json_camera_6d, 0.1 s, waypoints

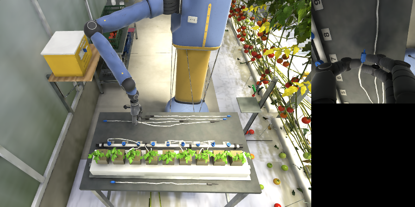R -138 135 1469, 4 75 66, 19 -66 73, 4, tips 0 -16 158, 15 15 160, -15 6 160. Base. Camera 2056, -4 -64 -77
{"arm": {"position": [-0.138, 0.135, 1.469], "rotation": [-0.980, -0.099, 0.171, 0.193, -0.658, 0.728], "gripper": 0.004, "thumb": [0.000, -0.016, 0.158], "index": [0.015, 0.015, 0.160], "middle": [-0.015, 0.006, 0.160]}, "base": [0.000, 0.000, 0.000]}

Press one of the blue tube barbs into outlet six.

{"arm": {"position": [-0.124, 0.130, 1.444], "rotation": [-0.934, -0.153, 0.323, 0.355, -0.513, 0.782], "gripper": 0.000, "thumb": [0.000, -0.013, 0.157], "index": [0.015, 0.012, 0.159], "middle": [-0.015, 0.004, 0.159]}, "base": [0.000, 0.001, 0.000]}
